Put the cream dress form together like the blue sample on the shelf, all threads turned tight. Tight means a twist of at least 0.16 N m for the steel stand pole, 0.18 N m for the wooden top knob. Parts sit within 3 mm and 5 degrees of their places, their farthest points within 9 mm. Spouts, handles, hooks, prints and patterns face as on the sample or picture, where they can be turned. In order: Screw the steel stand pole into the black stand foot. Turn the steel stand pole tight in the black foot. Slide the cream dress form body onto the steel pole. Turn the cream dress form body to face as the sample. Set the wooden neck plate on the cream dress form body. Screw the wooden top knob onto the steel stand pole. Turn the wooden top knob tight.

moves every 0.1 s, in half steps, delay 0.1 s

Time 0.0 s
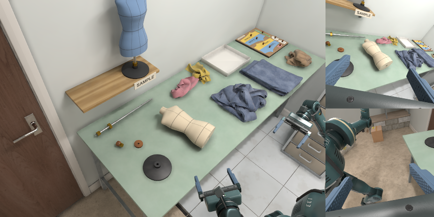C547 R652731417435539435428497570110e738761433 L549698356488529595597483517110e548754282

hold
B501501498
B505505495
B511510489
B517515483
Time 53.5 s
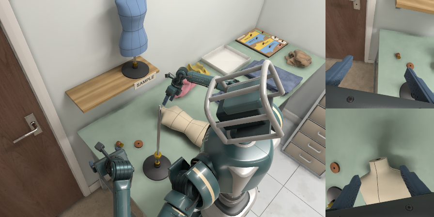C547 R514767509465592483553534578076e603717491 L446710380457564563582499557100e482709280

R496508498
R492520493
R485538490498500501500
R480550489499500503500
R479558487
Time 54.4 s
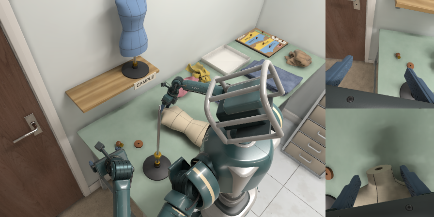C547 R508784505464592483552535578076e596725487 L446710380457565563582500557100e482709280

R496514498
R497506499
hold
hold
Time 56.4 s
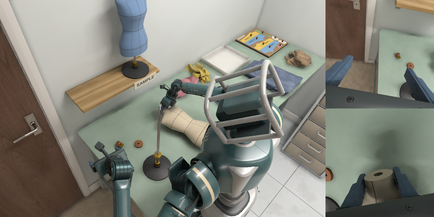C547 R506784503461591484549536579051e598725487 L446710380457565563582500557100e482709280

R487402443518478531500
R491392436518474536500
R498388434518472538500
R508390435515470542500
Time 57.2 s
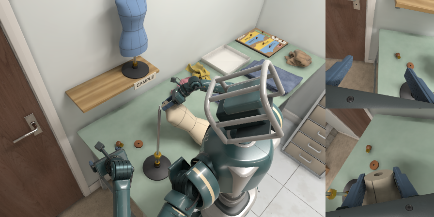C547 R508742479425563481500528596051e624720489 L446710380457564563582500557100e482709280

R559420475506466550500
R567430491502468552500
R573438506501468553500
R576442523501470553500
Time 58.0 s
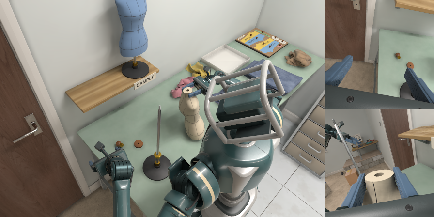C547 R537714480415502448448506585051e651723476 L446710380457565563582500557100e482709280

R540388532494488522500
R522376517498490513500
R510368506500490507500
R504368500499492503500 L499500498
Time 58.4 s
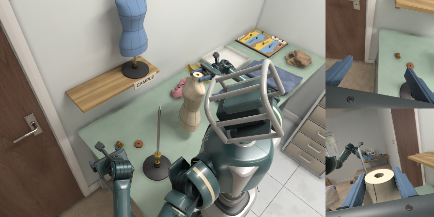C547 R546689487421487440439500579051e646720480 L446710380457565563582500557100e482709280

R502366499501492502500
R501366497501492502500
R500366496501492502500
R499364494501492502500
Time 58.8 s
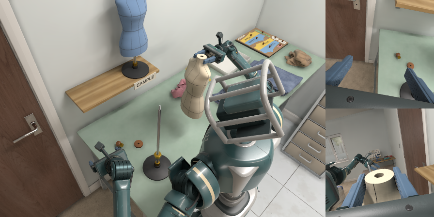C547 R547665486425487435434500575051e639713487 L446710380457565563582500557100e482709280

R499364491501492502500
R497366488501492502500
R494366485501492502500
R491368480499492503500
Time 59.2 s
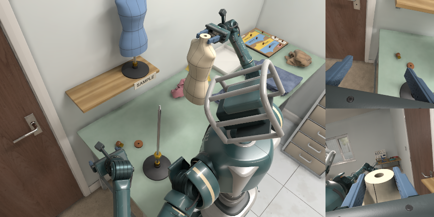C547 R546637485430489430429500571051e624699494 L446710380457565563582500557100e482709280

R485372470499492503500
R479376459501492502500
R468386445500492500500
R457400435500494500500
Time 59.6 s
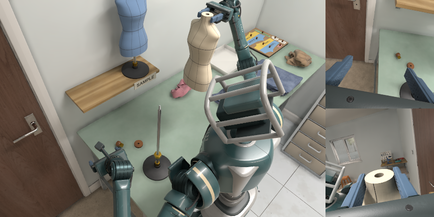C547 R542607478435490424424499565051e605675494 L446710380457565563582500557100e482709280

R446420420500492500500e448432475
R440438410501492502500
R434456399500492500500
R430470395502492499500
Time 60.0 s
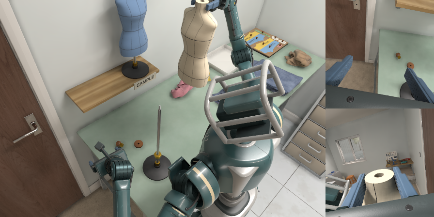C547 R532593463440490421421499561051e596664490 L446710380457565563582500557100e482709280

R429482393502490499500
R429488393502490499500
R429492393501492497500
R429496393501492497500
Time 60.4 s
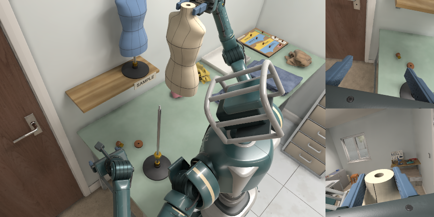C547 R517588440445491417416499555051e584658484 L446710380457565563582500557100e482709280

R433498400502492499500
R441498414502492499500
R457498437
R474498460499498498500
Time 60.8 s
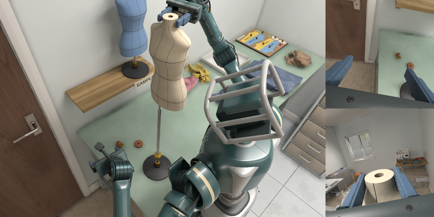C547 R503588419450493413413499550051e571654475 L446710380457565563582500557100e482709280

R488498484
R497500495
hold
hold
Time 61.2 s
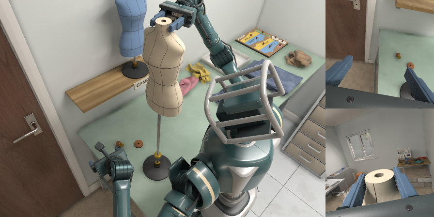C547 R499588413451493413413500549051e568653472 L446710380457565563582500557100e482709280

hold
hold
R500500500501500502500
R499502498502500503500
R499508494502500503500
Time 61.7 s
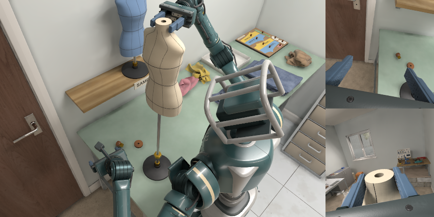C547 R499588413451493413413499549051e568653472 L446710380457565563582500557100e482709280

R498516492502500503500
R496528493502500503500
R497536495504500502500
R498552497
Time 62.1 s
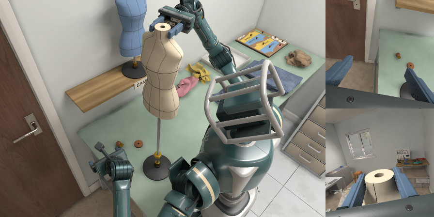C547 R498593412451493413413496549051e568656473 L446710380457565563582500557100e482709280

R499566498
R500584500
R500598500
R500608500500498500500
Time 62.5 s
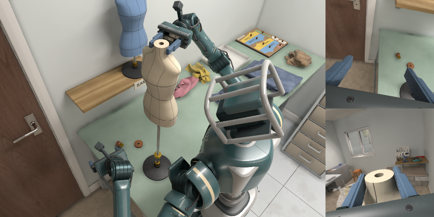C547 R498608412451494413413495549051e569666480 L446710380457565563582500557100e482709280

R500612500
R500614500
R500616500
R497620499e524576514
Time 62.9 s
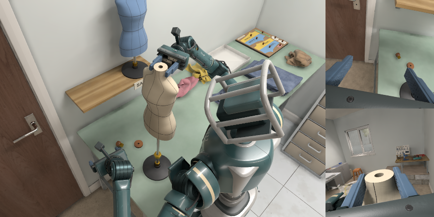C547 R499631412451493413413495549051e573684486 L447710380457564563582500557100e482709280

R496618498
R498616497
R499612498
R500608500
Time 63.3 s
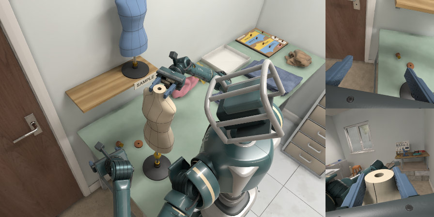C547 R498656412451493413413495549051e578701488 L446710380457565563582500557100e482709280

R499604498
R499586498
R499570498
R499550498
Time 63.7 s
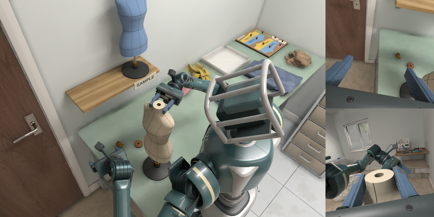C547 R498676412451493413413495549051e584717486 L446710380457565563582500557100e482709280

R499534498
R499518498
R499510498
hold
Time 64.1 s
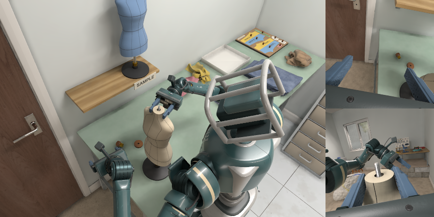C547 R498682412451493413413495549051e586722485 L446710380457564563582500557100e482709280

hold
hold
R499500498500500500500
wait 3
R500498500
hold
hold
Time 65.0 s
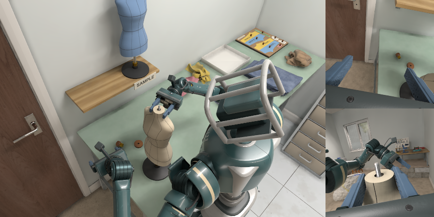C547 R499682413451492413413495549051e587722485 L446710380457565563582500557100e482709280

hold
hold
R499500498500500500519
hold
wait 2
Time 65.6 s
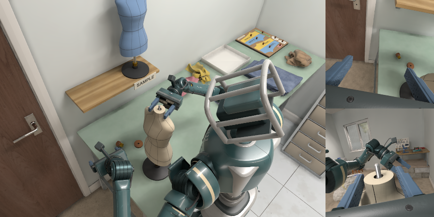C547 R498682412451492413413495549065e587723485 L446710380457564563582500557100e482709280

R500500500
hold
R499504498505500497500
R498508497512500493500
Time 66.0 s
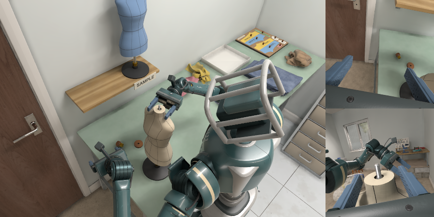C547 R498682412451493413413495549070e586722485 L446710380457564563582500557100e482709280

R498510497520500486500
R499508498528500481500
R498506501539502475500
R499506503547502470500
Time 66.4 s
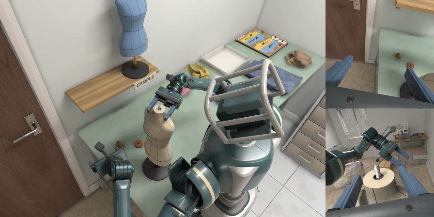C547 R498684411452518414412497548070e585708489 L446710380457565563582500557100e482709280

R500504504553502467500
R503504505555502468500
R504504507555502468500
R504502507554502466500
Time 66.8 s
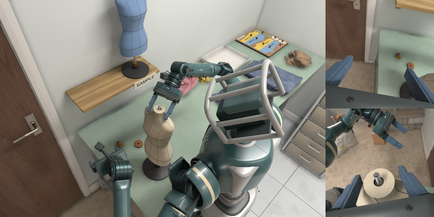C547 R498685412459555427412498548070e580688490 L446710380457564563582500557100e482709280

R504502507554502466500
R504502507555502468500
R507502508555502468500
R507500508555500468500
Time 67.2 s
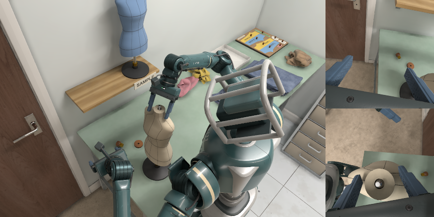C547 R499686414478590461413500549070e569662478 L446710380457565563582500557100e482709280

R504498507552500470500
R504498507546500476500
R503498505536500482500
R503498505524500486500
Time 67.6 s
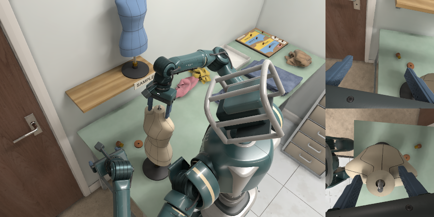C547 R500686415495599491413500549070e562652466 L446710380457565563582500557100e482709280

R502500503514500492500
hold
R500500500502500499500
hold
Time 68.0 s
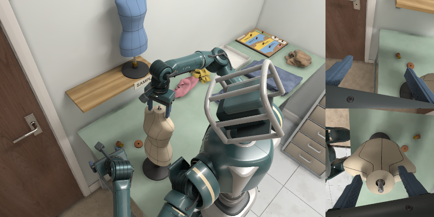C547 R500686416500600500413500549070e559649460 L446710380457565563582500557100e482709280

hold
R502502503
R504504507500500500477
hold
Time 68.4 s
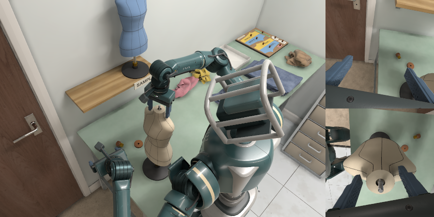C547 R501687416500600500413500549067e559649460 L446710380457564563582500557100e482709280

hold
hold
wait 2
R500498500
R500492500
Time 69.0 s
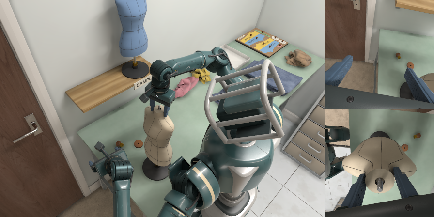C547 R501687417500600500413500549051e559649461 L446710380457564563582500557100e482709280

R500486500500492500500e504490495
R502486499498454501500e510482494
R502492499500414500500e505492497
R500494500500394500500e502496499
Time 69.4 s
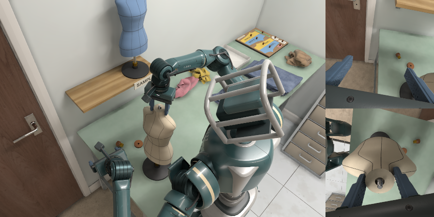C547 R501685417500600500404500528051e560648460 L446710380457565563582500557100e482709280

R500496500500390500500e498502501
R500496500500390500500e502498499
R502498499499392498500e500502500
R500498500499404498500e501498497
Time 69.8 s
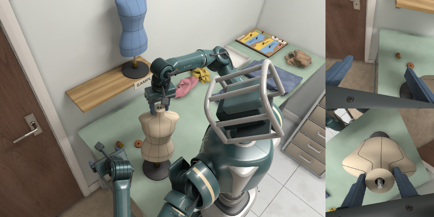C547 R501685417500600500413500451051e560648460 L446710380457565563582500557100e482709280

R500498500500420500500e502496499
R500496500500440500500
R500498500502458499500
R500506500502476499500
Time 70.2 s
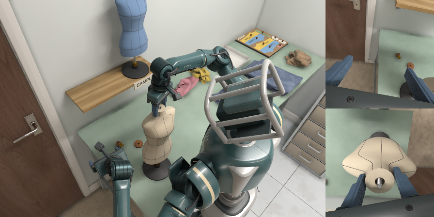C547 R501685417500600500450500413051e560647460 L446710380457564563582500557100e482709280

R500510500
R503508501
R501504502500500500516
R500500500
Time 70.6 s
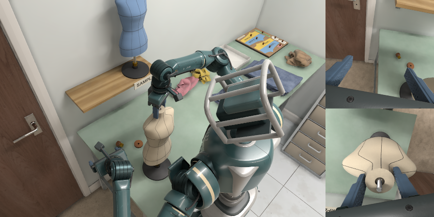C547 R501687417500600500456500410051e560649461 L446710380457565563582500557100e482709280

hold
hold
hold
hold
R500488500
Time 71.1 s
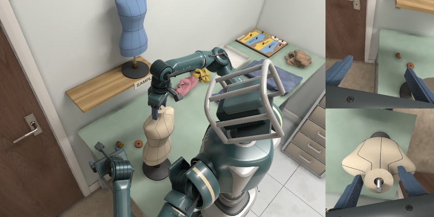C547 R501687416500600500456500410067e560649461 L446710380457564563582500557100e482709280

R501476502e506484490
R501460506500504500500e514470485
R499450514498510501505e520462483
R495458535499520503500e523472496
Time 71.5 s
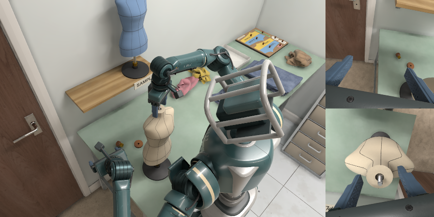C547 R501682417500600500455500410067e561646459 L446710380457565563582500557100e482709280

R490476559499532505500
R488504586497546506500
R484530604497556506500
R481550611498562508500
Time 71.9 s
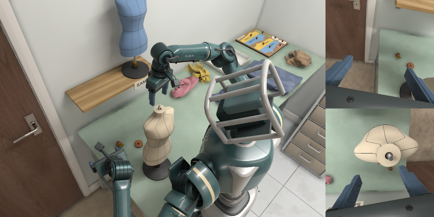C547 R499677429497600499437497423072e566643461 L446710380457564563582500557100e482709280

R480558609496564509500
R480566604493564508500
R479574600493564508500e520532539
R479586587493566508500e517534534
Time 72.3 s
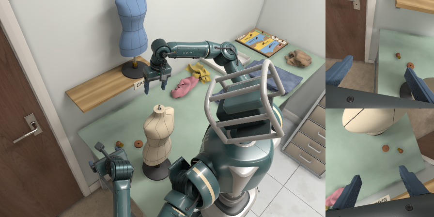C547 R494691454490599498407490465072e572651474 L446710380457564563582500557100e482709280

R478596573491564508500e511538531
R478606557491564508500e504548530
R476612542491564508500e498548524
R476620523489564509500e495548519
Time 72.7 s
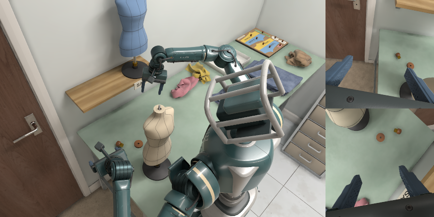C547 R490709467484599498401485507072e574658479 L446710380457564563582500557100e482709280

R476622507486564508500e492548514
R477622492486564508500
R478622483486562508500
R480622474483562507500
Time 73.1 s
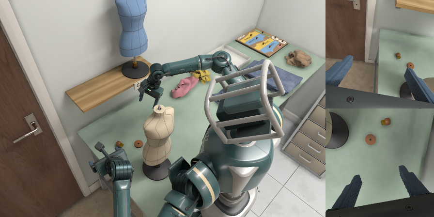C547 R485738469477597497419483557072e570671482 L446710380457565563582500557100e482709280

R482622469483564507500
R482620464483564507500
R480618461482562508500
R481612463482556508500e465552479
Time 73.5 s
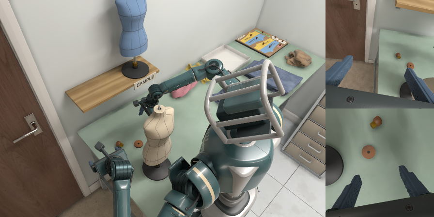C547 R481763462471596496454489588072e564683480 L446710380457565563582500557100e482709280

R481606467483550507500
R480590474489538504500
R484574481492524502500
R488548491497512502500
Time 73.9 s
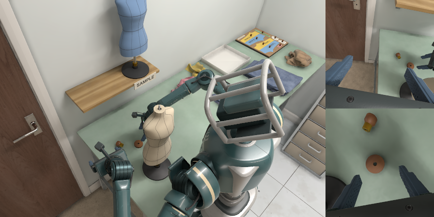C547 R477784455467594496485499599072e557695475 L446710380457564563582500557100e482709280

R492530498
R495512499
hold
hold
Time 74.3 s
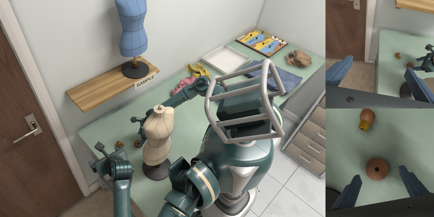C547 R475790454466594496488500599072e556698473 L446710380457565563582500557100e482709280

hold
hold
R499506498
R497512495497500499500
R495520491
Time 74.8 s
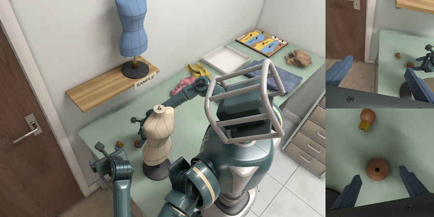C547 R475791453466594496488500599072e556699473 L446710380457564563582500557100e482709280

R493526492
R493530492
R493526495
R494520497
